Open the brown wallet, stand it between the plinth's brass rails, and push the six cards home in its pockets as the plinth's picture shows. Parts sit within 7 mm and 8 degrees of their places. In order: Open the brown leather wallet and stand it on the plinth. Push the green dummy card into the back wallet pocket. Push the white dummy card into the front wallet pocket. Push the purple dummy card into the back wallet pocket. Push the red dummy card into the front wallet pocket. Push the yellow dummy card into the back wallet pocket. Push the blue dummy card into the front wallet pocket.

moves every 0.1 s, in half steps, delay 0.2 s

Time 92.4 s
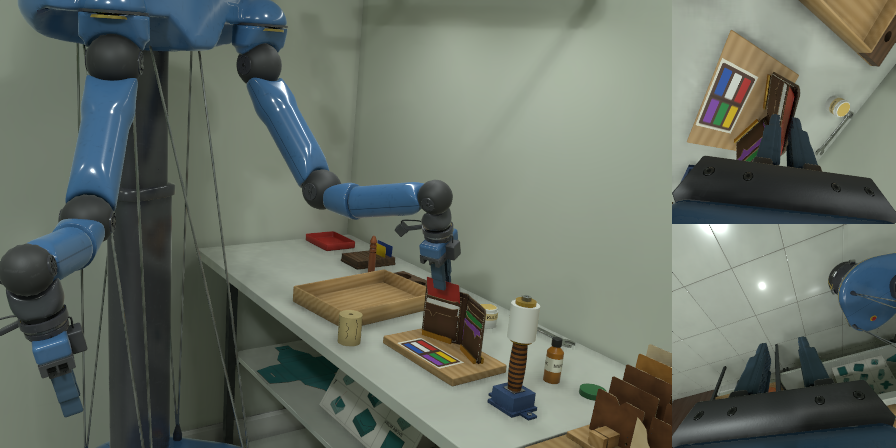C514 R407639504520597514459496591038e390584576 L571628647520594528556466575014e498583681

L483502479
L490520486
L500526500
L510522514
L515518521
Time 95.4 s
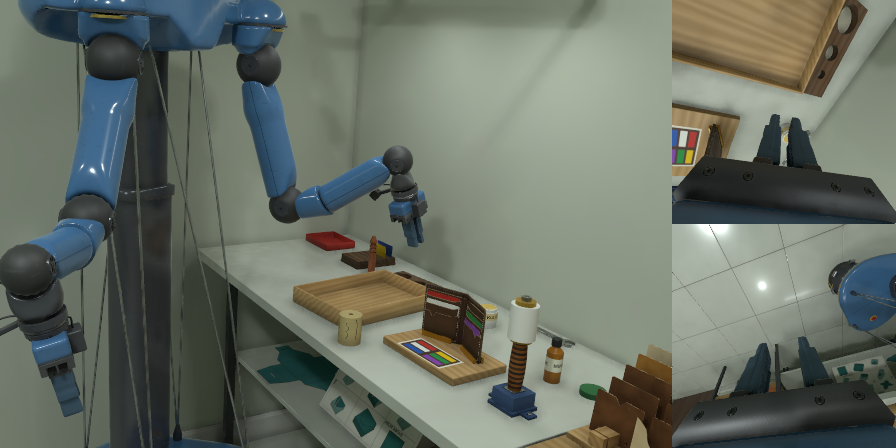C514 R407639504520597514459496591038e390584576 L560619703530594518564467570014e476601711

L490500606502506502500
L490498606502506502500
L488500605501506504500
L488500605501504506500
L490500606501504506500
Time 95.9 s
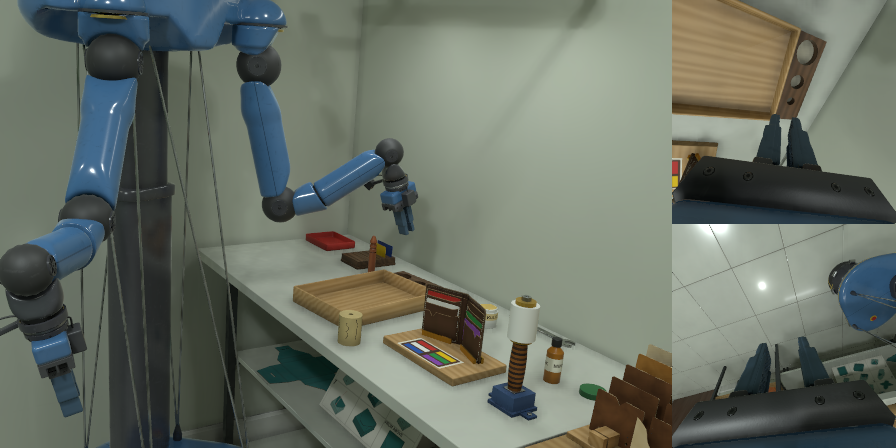C514 R407639504520597514459496591038e390584576 L557619732529594516569468565014e470602718

L490500606501506506500
L488500605501506506500
L488500605501506508500
L488502605500506510500
L486506603500506510500
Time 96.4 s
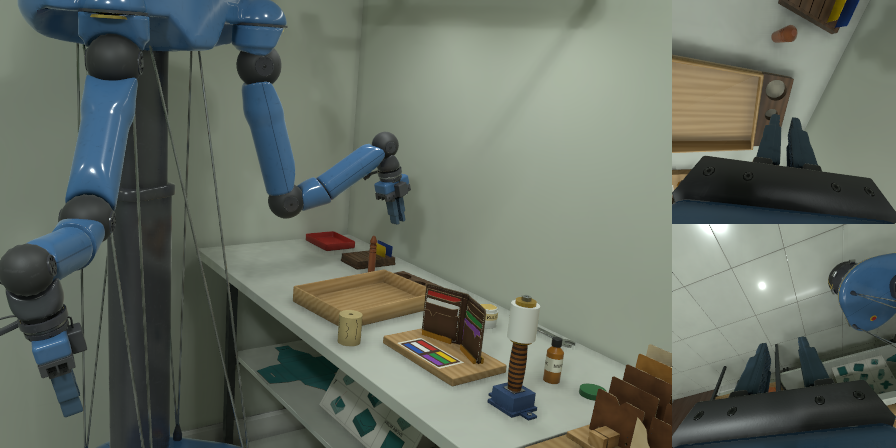C514 R407639504520597514459496591038e390584576 L554619761524596514574473561014e474601726

L487514599500506510500
L488524595498504512500
L488534591496504511500
L489544585496506511500
L490556580494506511500
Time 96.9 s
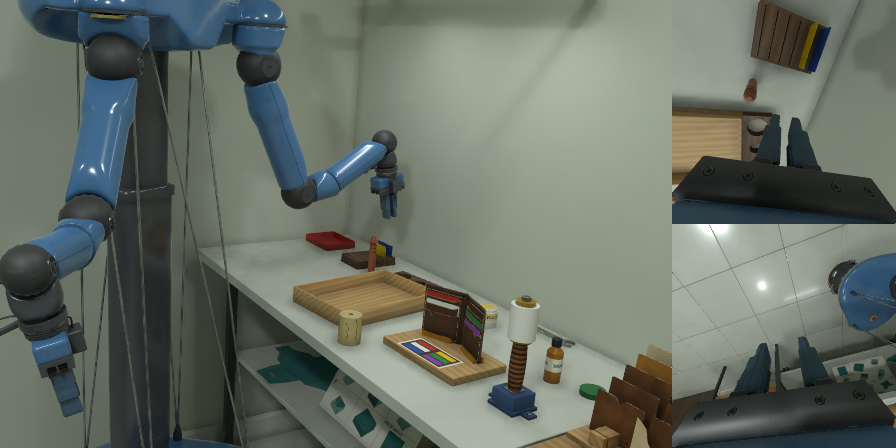C514 R407639504520597514459496591038e390584576 L550624789515598510580482558014e481597738

L491566574494506511500
L490572571494506511500
L490572567492506511500
L493558552494504509500
L496540534497502508500
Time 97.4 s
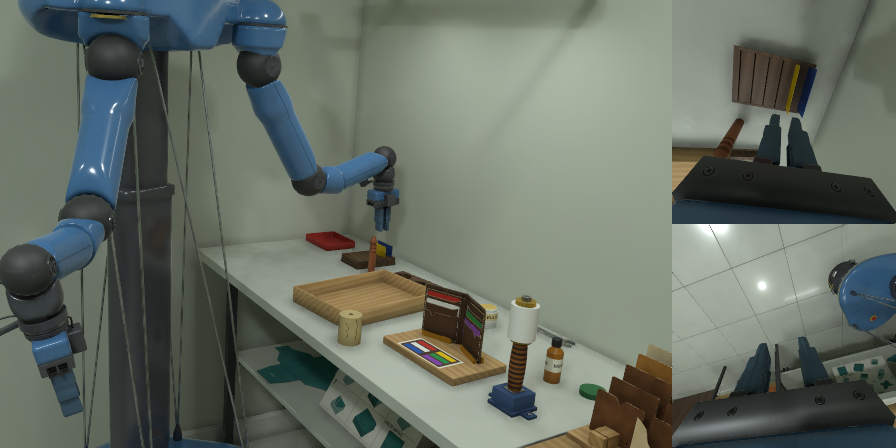C514 R407639504520597514459496591038e390584576 L547641811504600503584495553014e487590751

L497520516
hold
hold
hold
L502514500
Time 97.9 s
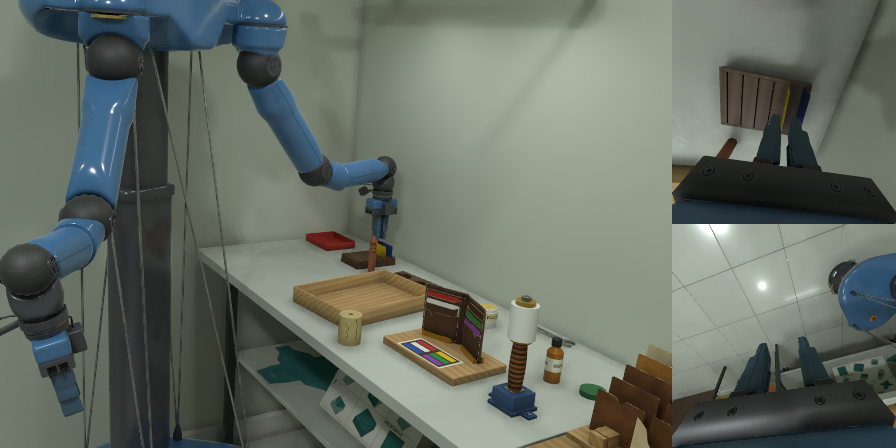C514 R407639504520597514459496591038e390584576 L546648817500600500585500552014e491585759

L502528500500502500500
L502532498
L500526498
L500514500
hold
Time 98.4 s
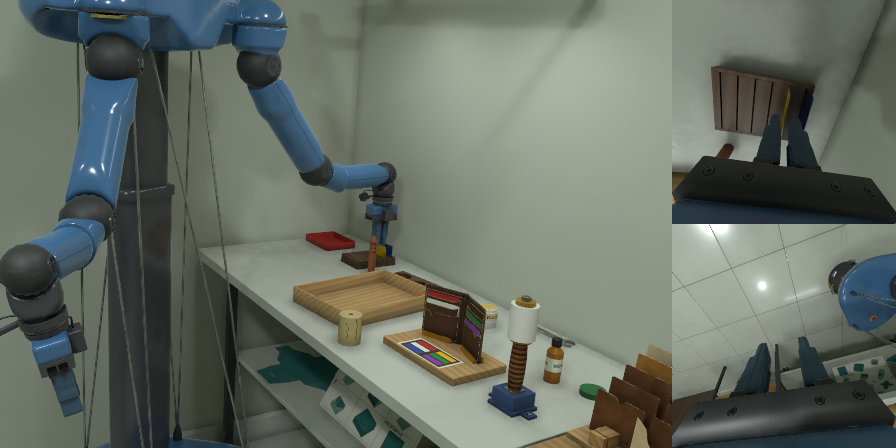C514 R407639504520597514459496591038e390584576 L546654817500600500586500551014e492584759

hold
L500500500500500500486
L500500500
hold
hold
hold
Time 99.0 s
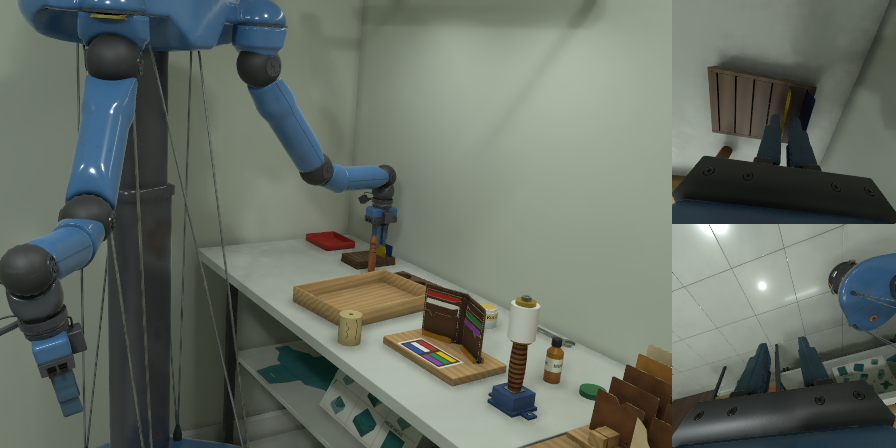C514 R407639504520597514459496591038e390584576 L546655817500600500586500551001e492584759

hold
L500478500
L500454500
L501428494501500496500
L502408486503500494500
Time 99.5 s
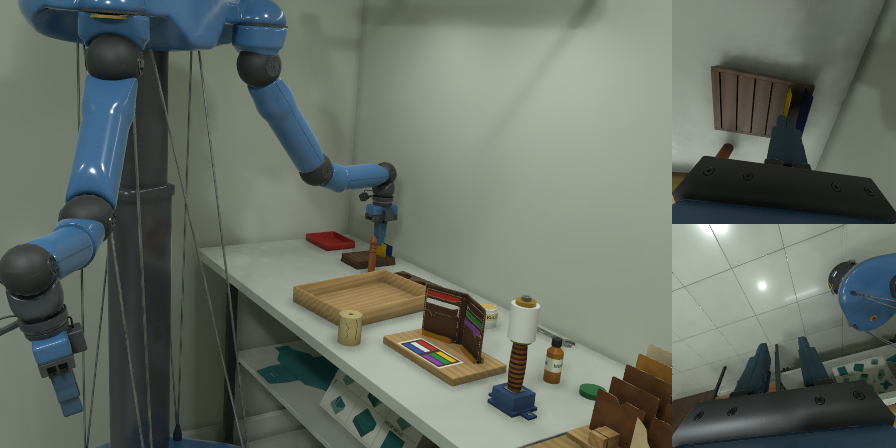C514 R407639504520597513459496591038e390584576 L546650817500600500586500551000e492584759

L505400470508502489500
L510404455513504482500
L511408447516504478500
L514408442516504476500
L514410440514504476500
